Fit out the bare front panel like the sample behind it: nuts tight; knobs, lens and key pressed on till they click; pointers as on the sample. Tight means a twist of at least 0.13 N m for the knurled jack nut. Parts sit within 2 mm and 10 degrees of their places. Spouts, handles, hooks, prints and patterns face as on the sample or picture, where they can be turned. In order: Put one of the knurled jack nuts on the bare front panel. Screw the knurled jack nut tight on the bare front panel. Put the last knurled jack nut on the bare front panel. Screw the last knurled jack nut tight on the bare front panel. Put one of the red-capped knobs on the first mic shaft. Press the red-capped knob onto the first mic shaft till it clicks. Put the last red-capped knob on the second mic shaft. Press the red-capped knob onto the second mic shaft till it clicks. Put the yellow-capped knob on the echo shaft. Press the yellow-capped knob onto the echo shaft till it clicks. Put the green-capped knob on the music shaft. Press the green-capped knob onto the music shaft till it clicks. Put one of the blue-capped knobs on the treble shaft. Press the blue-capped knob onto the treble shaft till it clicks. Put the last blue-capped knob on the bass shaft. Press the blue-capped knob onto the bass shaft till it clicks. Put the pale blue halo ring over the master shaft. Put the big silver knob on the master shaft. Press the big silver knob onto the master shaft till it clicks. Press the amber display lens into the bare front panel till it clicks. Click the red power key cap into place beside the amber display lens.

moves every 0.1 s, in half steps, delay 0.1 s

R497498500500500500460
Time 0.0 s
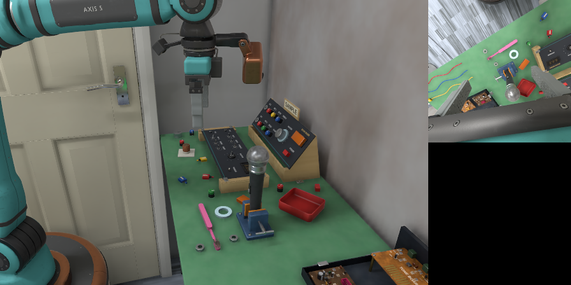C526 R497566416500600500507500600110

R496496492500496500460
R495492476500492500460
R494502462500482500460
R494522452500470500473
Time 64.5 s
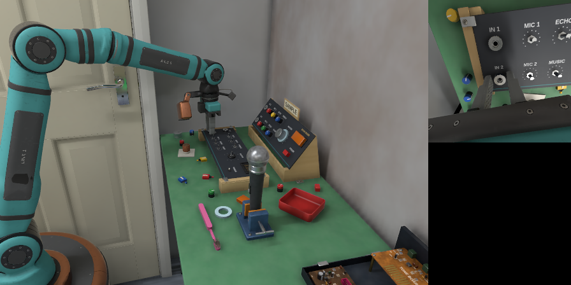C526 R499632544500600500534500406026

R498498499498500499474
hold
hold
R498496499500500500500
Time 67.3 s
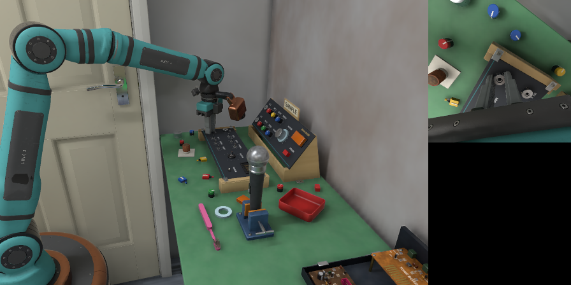C526 R499632544500600500571500570018

R500498500498642499500
R500498500500640500500
R500496500500634500500
R498498499500620500500
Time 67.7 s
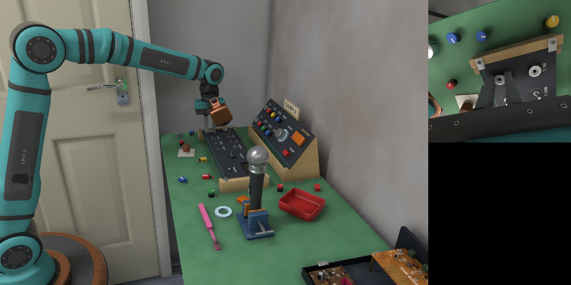C526 R499632544500600500600500498018

R498498499500592500500
R498496499500556500500
hold
hold
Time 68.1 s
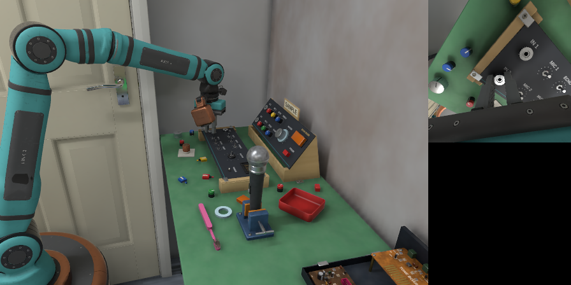C526 R499632544500600500591500459018

hold
hold
R498496499500500500510
R498496499500500500508
hold
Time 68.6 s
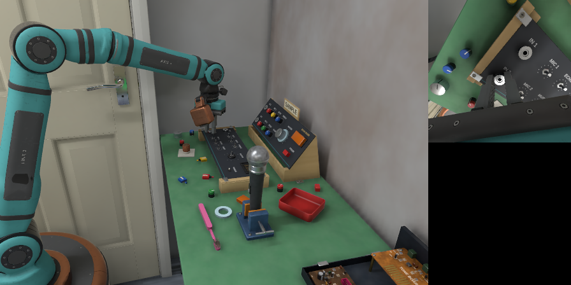C526 R499632544500600500591500458027

R498498499
R498498499500492500500
R498498499500454500500
R498498499500410500500
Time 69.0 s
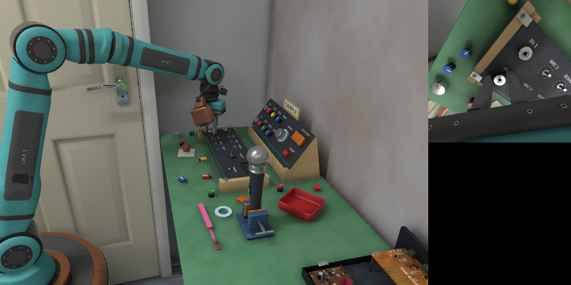C526 R500632544500600500593500464026

R498496499500376500500
R498496499501362498500
R498496499501356498500
R497496498501356498500
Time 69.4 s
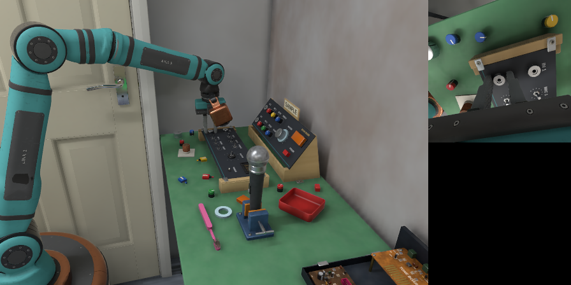C526 R500632544500600500594500535026

R497498498500354500500
R498498499500356500500
R498498499500356500500
R498496499501356498500
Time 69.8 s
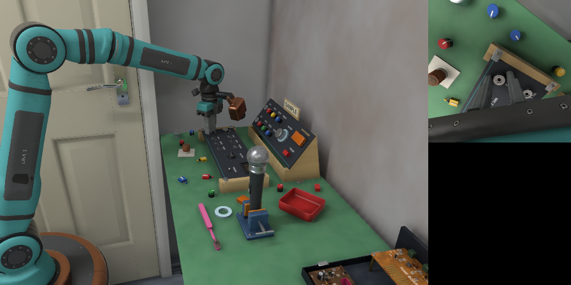C526 R500632544500600500547500588026

R497496498501354498500
R497496498500354500500
R498496499500356500500
R500498497500356500500
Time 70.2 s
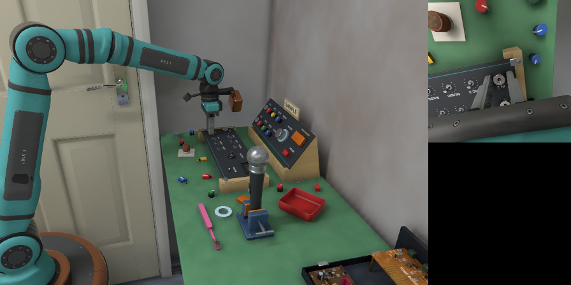C526 R499632544500600500457500590026

R500496497500356500500
R500496497500356500500
R498496499500356500500
R498498499500356500500
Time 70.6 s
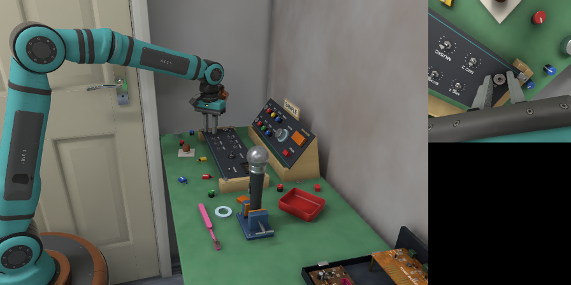C526 R500632544501600500408501540026

R498498499500354500500
R498498499500354500500
R498496499499356502500
R498496499499356502500
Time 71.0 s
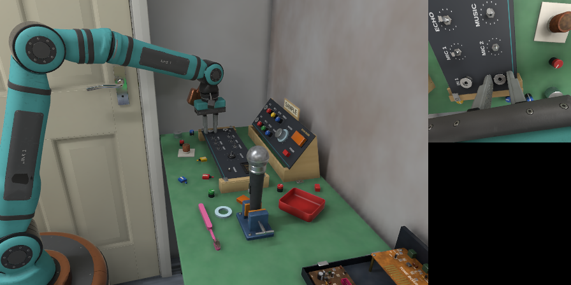C526 R500632544501600500413501451026

R498496499499356502500
R498498499500356500500
R498498499500356500500
R498496499500360500500
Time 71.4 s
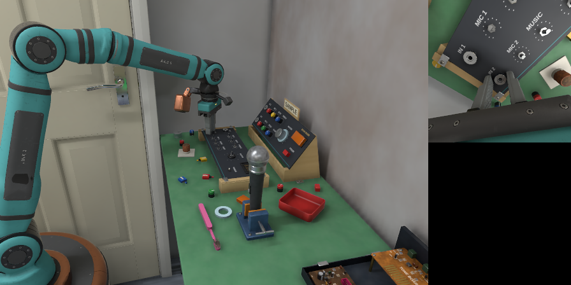C526 R500632544501600500477500403026

R498496499500384500500
R498496499500416500500
R497498498500452500500
hold
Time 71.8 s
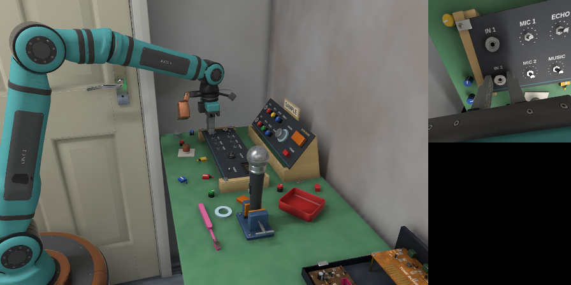C526 R500632544500600501531500405026

hold
R498496499498498499474
hold
hold
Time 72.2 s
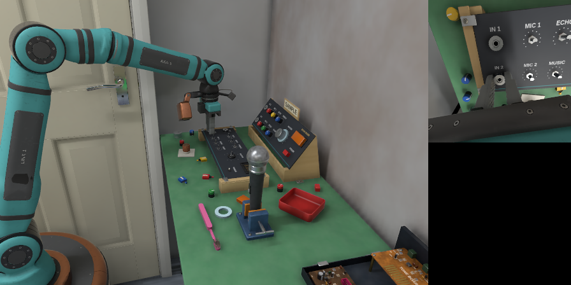C526 R499632544500600500535500406018

hold
R498496499500508500500
R498496499500542500500
R498496499500582500500
R498496499500614500500
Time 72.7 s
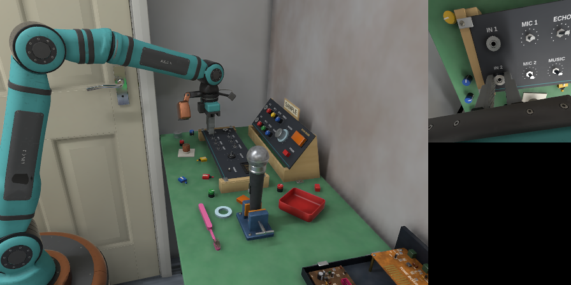C526 R500632544500600500524500403018

R498496499500626500500
R498496499500630500500
R498496499500630500500
R497496500501632498500
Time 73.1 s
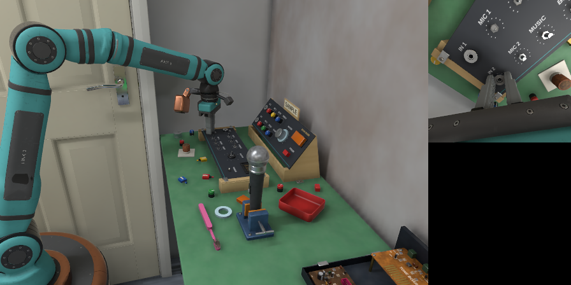C526 R499632544500600500447500415018

R499496502501632498500
R499496502501632498500
R500496500501632498500
R500496500501632498500
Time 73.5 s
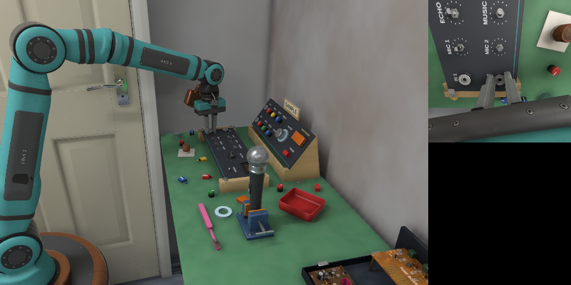C526 R499632543500600500403500474018

R500496500501632498500
R500496500501630498500
R500496500501630498500
R500496500501630498500
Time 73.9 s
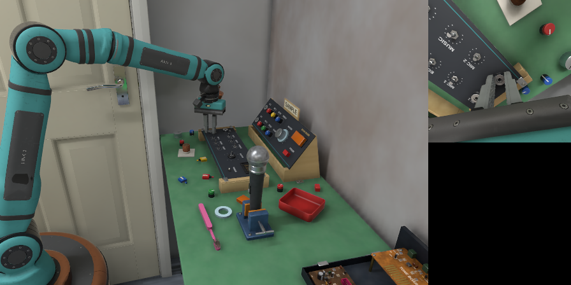C526 R499632543500600500412500547018

R500496500501628498500
R500496500501604498500
R500496500501574498500
R498496499500544500500
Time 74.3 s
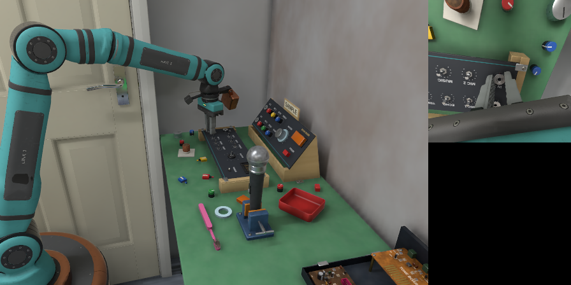C526 R500632544500600500454500589019

hold
hold
hold
hold
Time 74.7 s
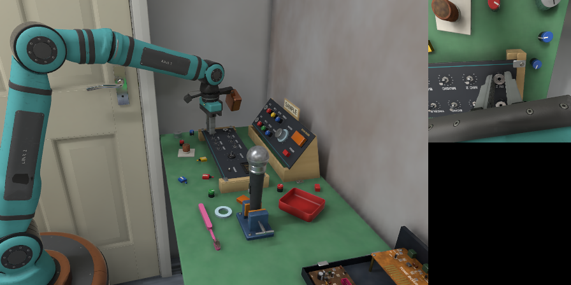C526 R500632544500600500462500592019

hold
hold
R497496498
R495496496
hold
hold
R495496496500502500510
R495496496500502500508
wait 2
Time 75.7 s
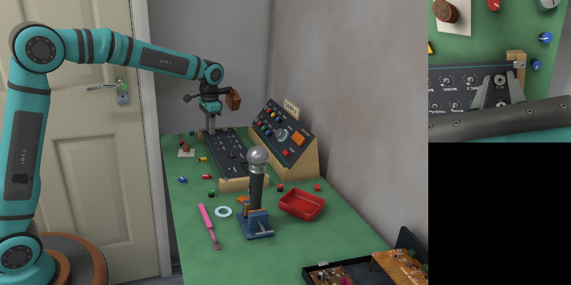C526 R499632543500600500462500593027

R500486500501500498500
R500466500501498496500
R492450497504492488500
R480448493510486477500
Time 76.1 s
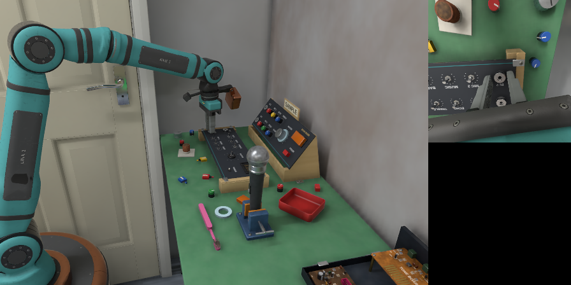C526 R499630544501600500462500592027

R466458489516480469500
R453468486521476463500
R445482483522476461500
R441490482522476461500
